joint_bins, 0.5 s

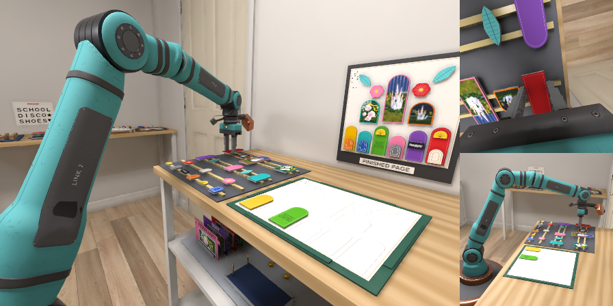R joints 12 20 86 0 73 23, 835 -166 36, 0 0 -100, 57 82 0, 41. Base. Camera -111 -457 249, 93 29 -23, 30 -95 1

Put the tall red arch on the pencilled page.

153 103 160 128 121 103 82 128 128 128
